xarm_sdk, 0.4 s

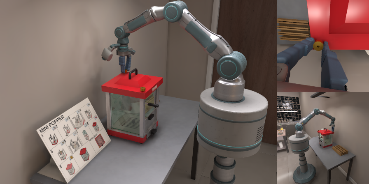R 703 87 366, 0 0 -100, 3 100 0, 27. Base. Camera -487 1380 959, 59 -71 -39, -77 -64 0
arm.set_servo_cartesian([703.3, 86.6, 365.6, 180.0, -0.2, 178.0])
arm.set_gripper_position(253)
base.move(0.0, 0.0, 0.0)

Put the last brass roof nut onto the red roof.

arm.set_servo_cartesian([708.6, 85.3, 366.2, 180.3, 0.1, 151.8])
arm.set_gripper_position(0)
base.move(0.0, 0.2, 0.0)
